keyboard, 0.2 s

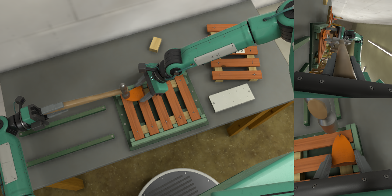R -22 1002 388, -56 80 -20, -32 1 95, 55. L -292 923 301, 94 -7 34, -7 -100 -1, 32. Base. Camera 1060, 0 94 34, 100 0 0

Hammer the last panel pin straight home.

R> d1 s2 e2 x10 L> x32
